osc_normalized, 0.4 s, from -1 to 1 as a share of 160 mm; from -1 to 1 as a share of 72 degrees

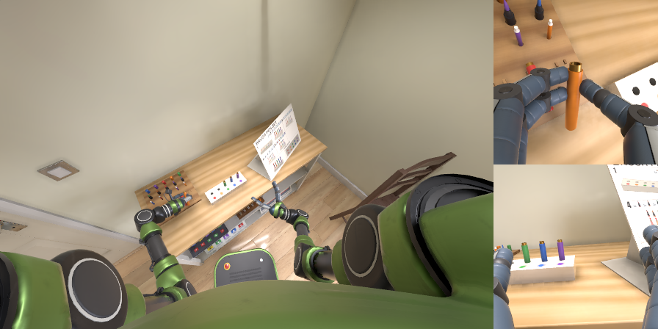R 444 -161 107, 85 45 26, 47 -88 0, 126, tips 0 -75 146, 12 74 147, -12 74 147. L 484 264 104, 69 -18 -70, -3 -98 21, 9, tips 0 12 144, 12 -15 146, -12 -14 146. Base. Camera 101 -11 940, 54 -8 -84, -15 -99 0

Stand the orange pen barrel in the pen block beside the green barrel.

[0.000, 0.000, 0.000, 0.000, 0.000, 0.000, -1.00, 0.000, 0.000, 0.000, 0.000, 0.000, 0.000, 0.000, 0.000, 0.000, 0.099, -0.447, 0.057, -0.008, -0.323, -0.161, 1.00, 0.000, 0.000, 0.000, 0.000, 0.000, 0.000, 0.000, 0.000, 0.000, 0.000, 0.000, 0.000]
